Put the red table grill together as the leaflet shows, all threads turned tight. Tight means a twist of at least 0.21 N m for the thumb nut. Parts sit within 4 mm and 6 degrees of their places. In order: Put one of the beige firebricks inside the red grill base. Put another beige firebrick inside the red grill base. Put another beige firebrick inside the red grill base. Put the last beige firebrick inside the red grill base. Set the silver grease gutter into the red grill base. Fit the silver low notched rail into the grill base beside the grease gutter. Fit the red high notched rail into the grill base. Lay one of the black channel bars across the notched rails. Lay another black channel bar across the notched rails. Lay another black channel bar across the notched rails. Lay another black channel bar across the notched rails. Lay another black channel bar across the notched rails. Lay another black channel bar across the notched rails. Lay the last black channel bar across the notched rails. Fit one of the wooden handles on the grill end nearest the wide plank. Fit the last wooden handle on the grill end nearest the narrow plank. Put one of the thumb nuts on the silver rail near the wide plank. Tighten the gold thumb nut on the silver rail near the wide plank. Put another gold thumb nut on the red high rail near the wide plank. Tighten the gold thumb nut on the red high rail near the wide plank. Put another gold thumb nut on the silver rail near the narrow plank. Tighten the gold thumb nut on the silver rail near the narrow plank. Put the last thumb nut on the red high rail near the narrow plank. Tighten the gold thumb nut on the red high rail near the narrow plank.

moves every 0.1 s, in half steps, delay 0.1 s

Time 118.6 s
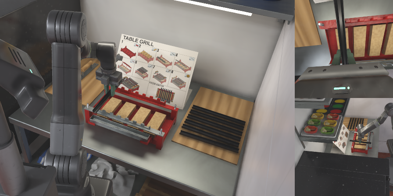C538 R470709524502600505591500459019e448593451

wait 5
R501514497
R502528499
R502530499
R499522498
R499512498
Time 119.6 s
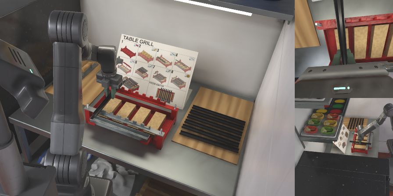C538 R470714524502600505591500459019e448595455

hold
hold
R499502498500500500510
R499502498500500500508
hold
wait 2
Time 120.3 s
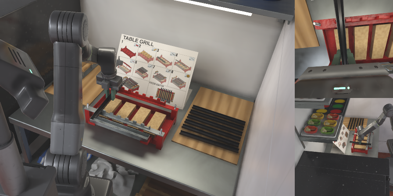C538 R470716524502600505591500459027e448595456

hold
hold
hold
R501468496500502500500
R504438494500506500500
R526428483501518502500
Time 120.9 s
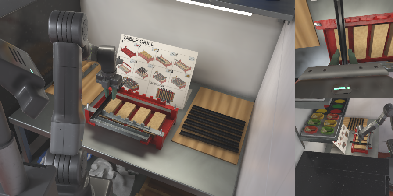C538 R470709524502600505590500457027e448593451

R553438474501530502500
R576454469501536502500
R587472465499536503503
R593486463499538503500
R593492463498538501500
